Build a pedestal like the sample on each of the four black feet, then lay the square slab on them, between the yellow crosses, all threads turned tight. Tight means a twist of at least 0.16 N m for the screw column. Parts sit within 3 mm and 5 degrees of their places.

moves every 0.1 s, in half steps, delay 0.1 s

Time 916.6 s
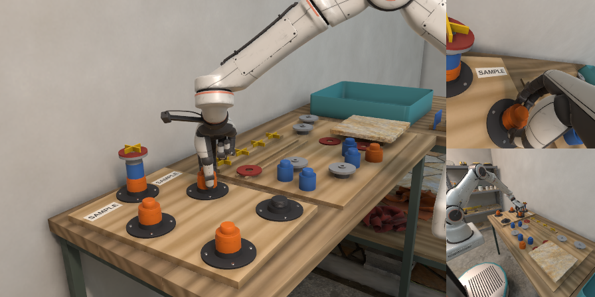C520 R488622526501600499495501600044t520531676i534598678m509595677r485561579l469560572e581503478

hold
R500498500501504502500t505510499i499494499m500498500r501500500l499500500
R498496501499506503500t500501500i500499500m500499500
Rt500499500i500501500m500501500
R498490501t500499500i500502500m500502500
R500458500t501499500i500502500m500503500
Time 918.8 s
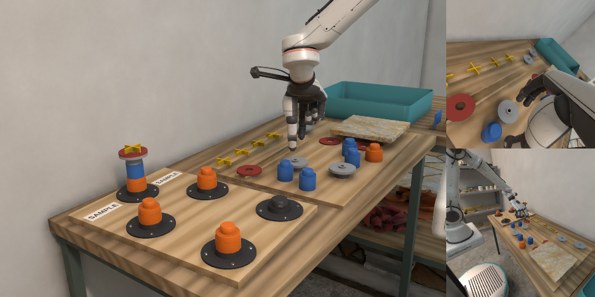C520 R554605551498600499531501595080t522516677i534617678m509617678r486557594l469556584e624475481

R601500537501516497500
R599500538501516497500
R602500539501516497500
R602500539501516497500
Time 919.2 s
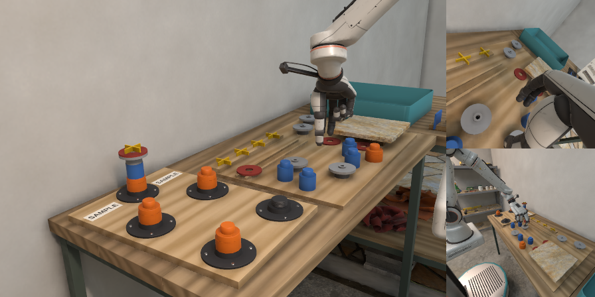C520 R576605559498600499541502591080t522516677i534617678m509617678r486557594l469556584e632473480

R601500537501516497500
R601504537503516496500
R599508538503516496500
R593516534501514497500
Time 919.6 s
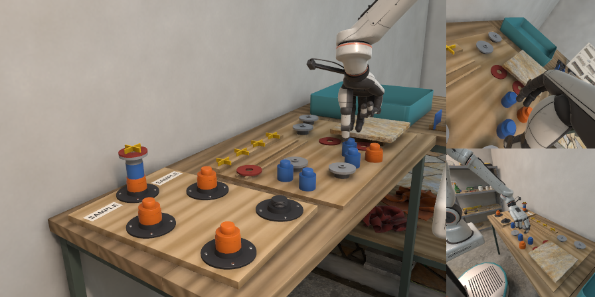C520 R598606568499600499551501586080t522516677i534617678m509617678r486557594l469556584e638472479

R580526532502512499500
R558536523502508499500
R533536513503504496500
R513522505503502496500
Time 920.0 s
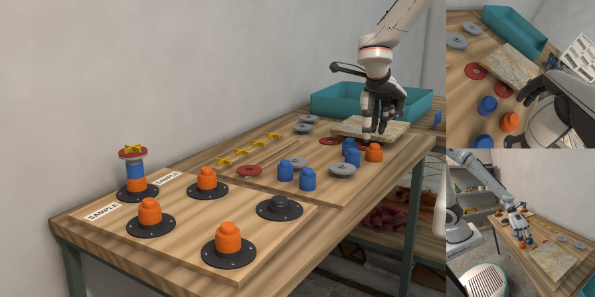C520 R614612573498600499558502582080t522516677i534617678m509617678r486557594l469556584e638473484

R503508501
hold
hold
hold
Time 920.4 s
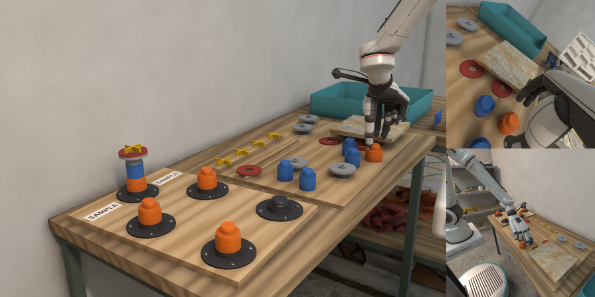C520 R615614574499600500558501581080t522516677i534617678m509617678r486557594l469556584e637473485

hold
hold
R498500501
hold
hold
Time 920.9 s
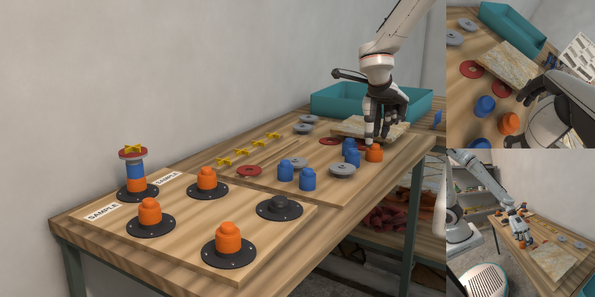C520 R614614574499600500558500581080t522516677i534617678m509617678r486557594l469556584e637473485

hold
R503532496t500505500i500496500m500495500
R504564494499500498500
R504564496t500505500i500495500m500495500
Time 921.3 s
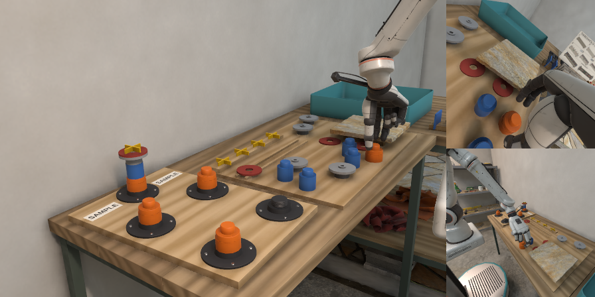C520 R615621573500600499558501581073t522519677i534614678m509613678r486557594l469556584e634475490

R502540499t500504500i500495500m500495500
R501518497t500504500i500494500m500495500
Rt500504500i500494500m500495500
Rt499504500i500494500m500495500
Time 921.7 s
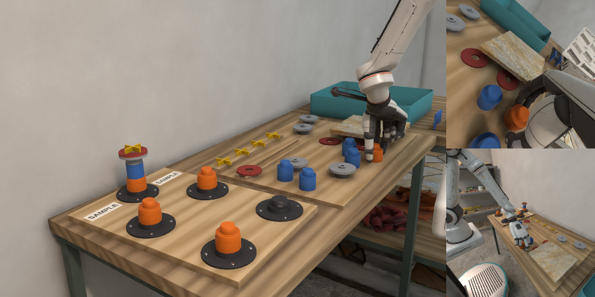C520 R615626573500600499558500581063t522523677i534608678m509607678r486557594l469556584e631477494

Rt499504500i500494500m500495500
Rt500504500i500494500m500495500
Rt500504500i500494500m500496501
Rt500505500i500493500m500496501
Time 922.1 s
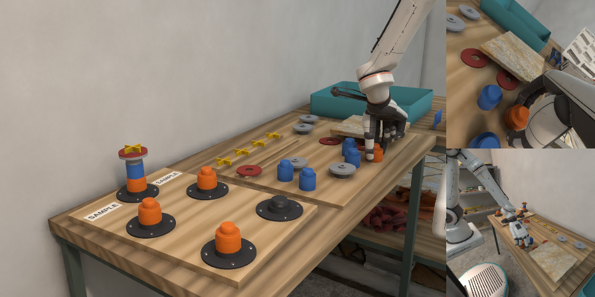C520 R615626573500600500558500581051t521528677i534600679m509601678r486557594l469556584e631477494

Rt500505500i500493500m500495500
Rt500500499i500499499m500494499
Rm500494499
Rt501507499i499495499m500498499r500500499
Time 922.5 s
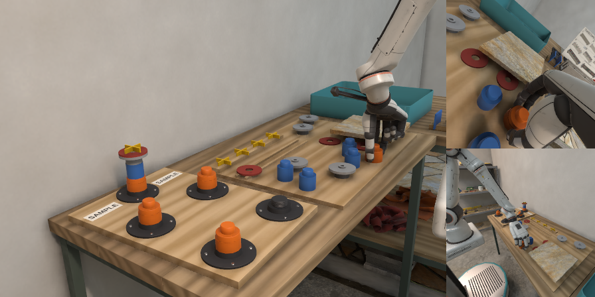C520 R615626573500600500558500581049t521527676i534598678m509597678r486557594l469556584e631477494

Rt501514499i499492499m500497499r500501496l501500497
R500496500t501520497i499490498m500495498r500500496l501501496
R500476500i499490498m500494498r500500496
R499452498502498499500r500500496l501501496
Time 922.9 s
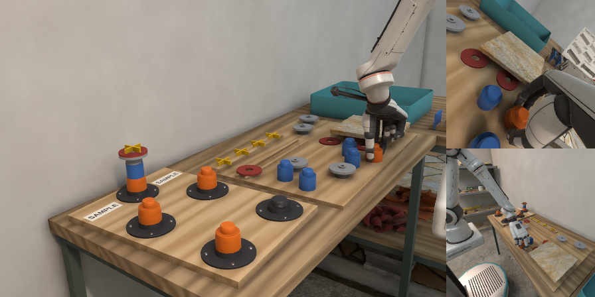C520 R615626573500600500558500581046t521530677i534597678m509597678r486557590l470556581e631477494

R493430490502494499500r500500496
R480426478500490500500r500501496l501501497
R461432461498484501500r500501496l500501497
R446448444498478501500
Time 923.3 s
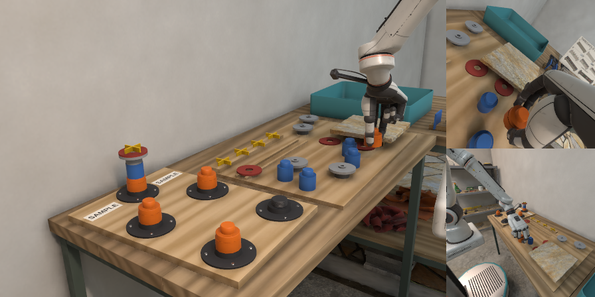C520 R610610569500600501552499586046t521530677i534597679m509597678r486558585l470558577e640472479

R433466433498474501500i499489498r499501496l500501497
R426480427498472501500
R423492426497472499500r499501497l500501497
R423498426498472501500
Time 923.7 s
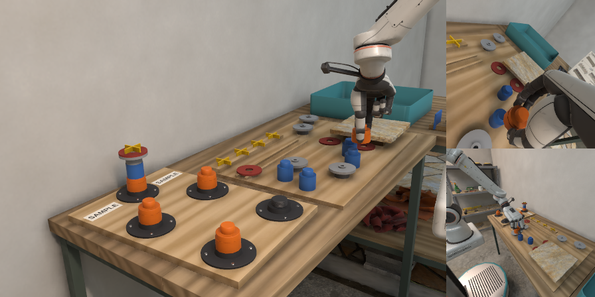C520 R595604554501600502534498594045t521530677i534597679m509597678r486558581l469559574e645471470

R424502424496472502500t502517497i498489497r500502498
R426500427496472502500
R423498426496472502500
R425500425496472502500
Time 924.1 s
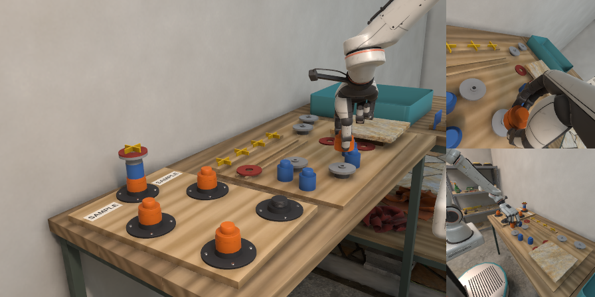C520 R578604538501600502514498599045t521530677i534597679m509597678r486560580l469559572e646471469

R426500427496472502500
R423500426495472503500
R425500425495472503500
R426500427496472502500
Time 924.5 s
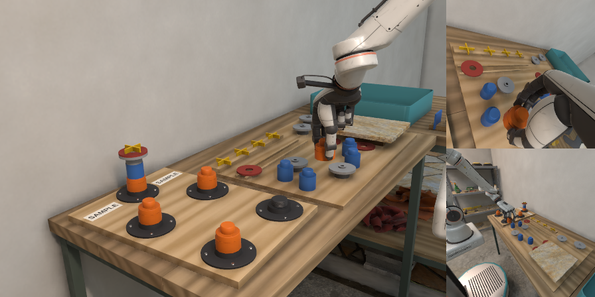C520 R562604522501600501493499600045t521530677i534597679m509596678r486560580l469559572e642471469

R426498427498472501500
R426500427496474502500
R423506426496472502500
R424512428496472502500
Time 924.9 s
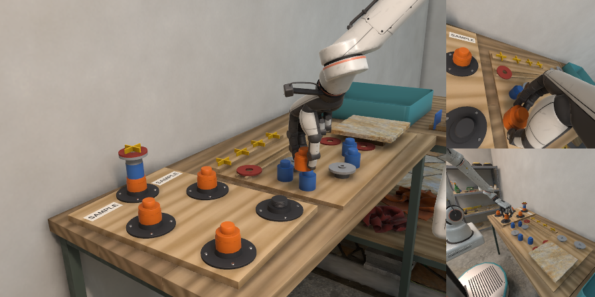C520 R545604506501600501473499596045t521530677i534597679m509596678r486560580l469559572e635472468

R432522435496474502500
R443532443498476501500
R461540461499486503500
R480540478497496504500
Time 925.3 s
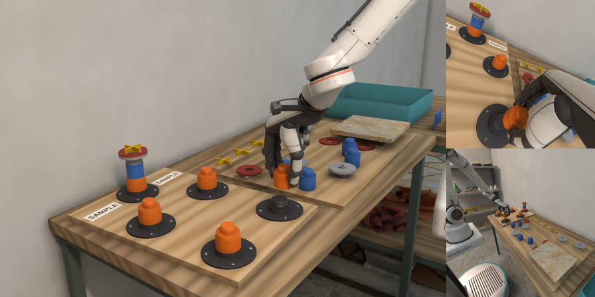C520 R532611495501600501459499591045t521530677i534597679m509596678r486560580l469559572e624474466

R494526492
hold
R503500501
hold
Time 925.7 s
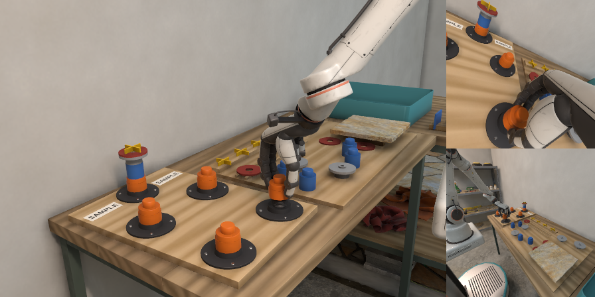C520 R531614493500600500458500591045t521530677i534597679m509596678r486560580l469559572e621475466

hold
R501500506
R500502509
R500504509
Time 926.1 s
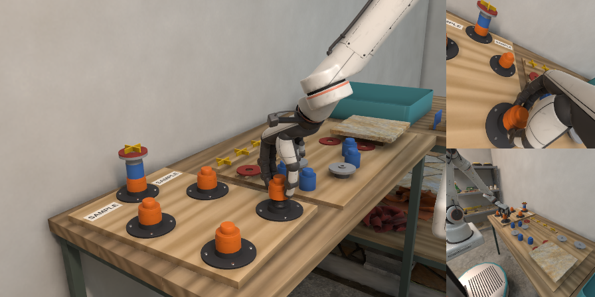C520 R531615494500600500458500591045t521530677i534597679m509596678r486560580l469559572e620475467

R502506504
R503508501
R503508501
R503508501
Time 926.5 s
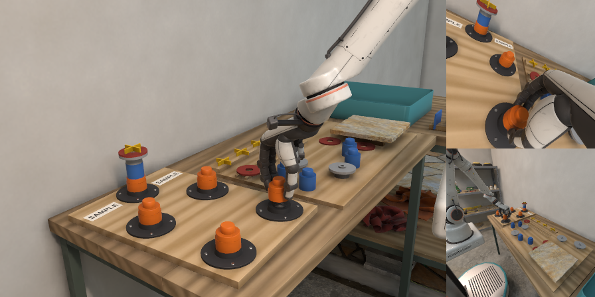C520 R531617495500600500458500591045t521530677i534597679m509596678r486560580l469559572e619476467

R503508501
R501506502500512500500
R501500502500534500500
R503498501500492500500
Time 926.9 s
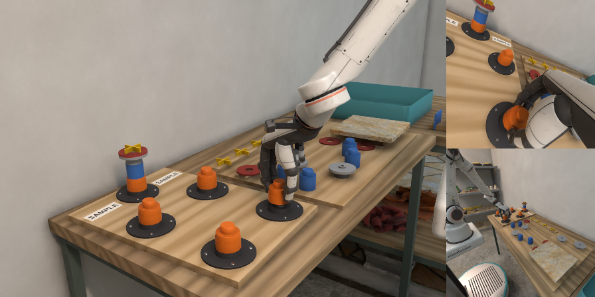C520 R531618495500600500469500595045t520530677i534596678m509596678r486560580l469559572e616477466

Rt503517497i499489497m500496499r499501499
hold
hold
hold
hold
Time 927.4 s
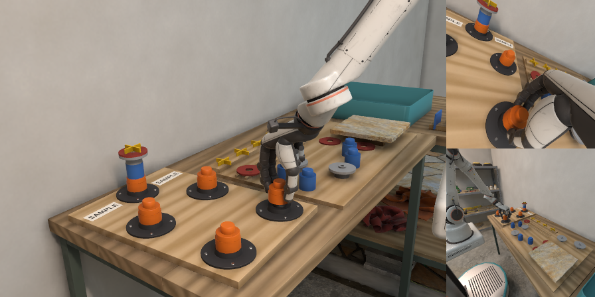C520 R531618495500600500458500591045t521530677i534596678m509596678r485561579l469559572e618476467

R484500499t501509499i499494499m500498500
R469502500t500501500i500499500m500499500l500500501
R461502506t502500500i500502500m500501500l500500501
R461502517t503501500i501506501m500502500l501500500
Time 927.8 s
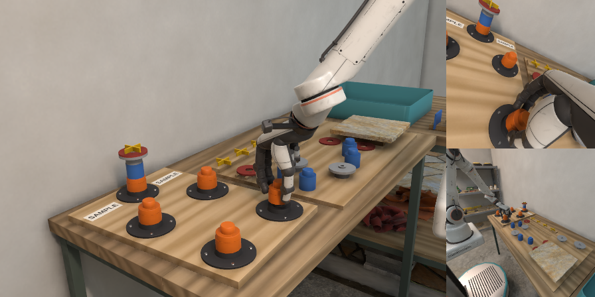C520 R526618495500600500458500591049t521525677i534595678m509596678r485561579l468559573e614478467

R469500527t501501500i500505501m500504500l501500500
R474500533t500502499i500504500m500504500
R481500538t497499499i500510500m500510500r500499502l500499502
R488500544t496494499i500514500m500514500r501497509l501497507
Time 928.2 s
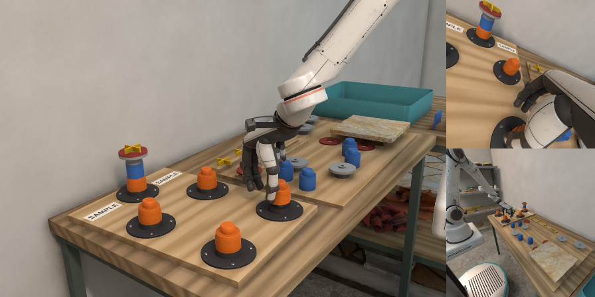C520 R520619500501600499459501591059t526521677i534602678m509602678r485560580l469559573e610480469

R496498546t493495499i499511500r500499507l501498505
R508500547t493495499r500499504l501498507
R520500546t489500499r500500503l501499506
R535500539t487499500
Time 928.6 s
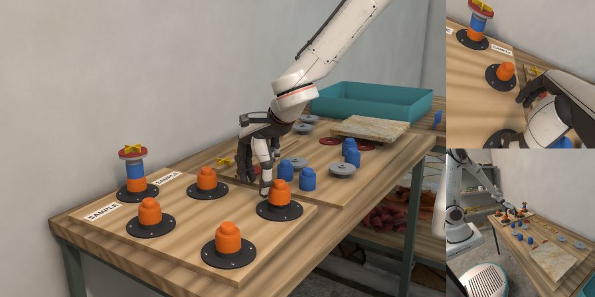C520 R519619510500600499460500591072t529520676i533613678m509613678r486558587l469556581e609480472

R545500524t486496500r500500503
R550500506t489492500r500500503l501500502
R545502491t493490500r500500503
R539500480t498490500r500500503
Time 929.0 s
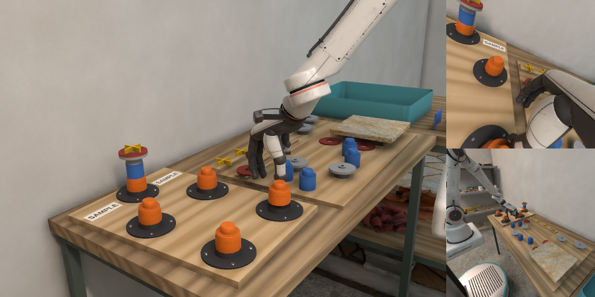C520 R528619513500600499459501591072t514520676i533613678m509613678r486558591l470555585e615478473

R530500474t502492500r500499502
R523500469t504496500r500499502
R514500466t506498500
R506500468t506500500
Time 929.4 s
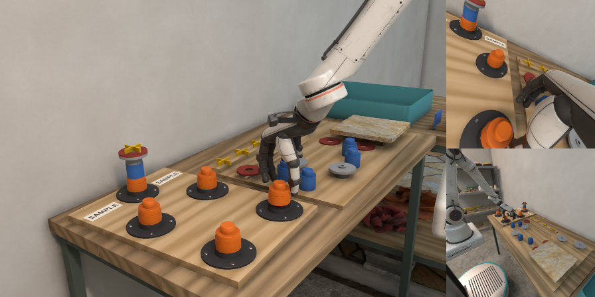C520 R533619506500600500458500591079t515513676i533613678m509613678r486557594l470555585e618476470

R496500469t506501501
R489500470t506502501
R482498473t506504501
R477498480
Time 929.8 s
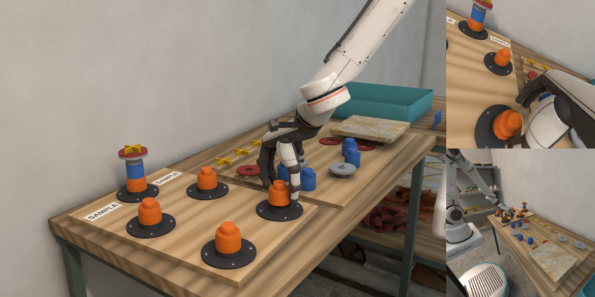C520 R531619500500600500458500591079t520512677i533613678m509613678r486557594l470555585e617477468

R471500487t505505500
R469500495t504506500
R469498504t503507500
R470498511t501508500
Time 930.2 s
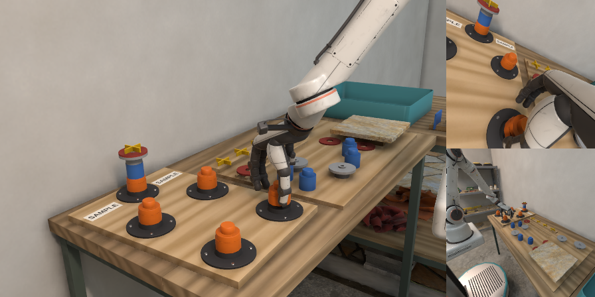C520 R525619498500600500458500591078t524513677i533613678m509613678r486557594l470555585e612478468

R471498519
R476498528t498508499
R483498533t497508499
R490498538t495507499
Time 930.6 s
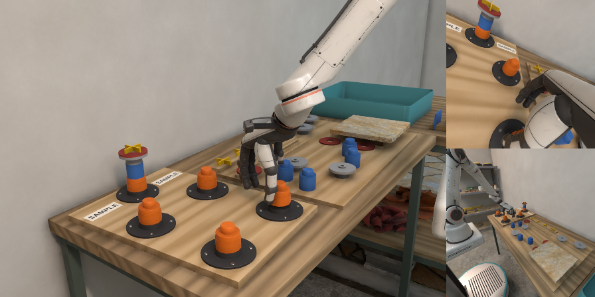C520 R519619502500600500459500591072t526520676i533613678m509613678r486557594l470555585e609480469

R498500541
R508500543t494502500
R522500540t493499500
R534500532t493497500
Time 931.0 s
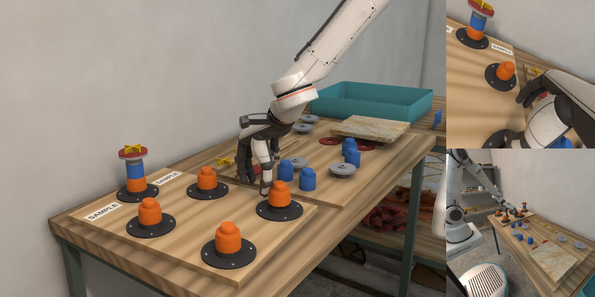C520 R519620510500600499459501591067t524525676i533613678m509613678r486557594l470555585e609480472

R544500521t493494500
R546500508t494491500
R547500495t496489500
R540502482t499488500
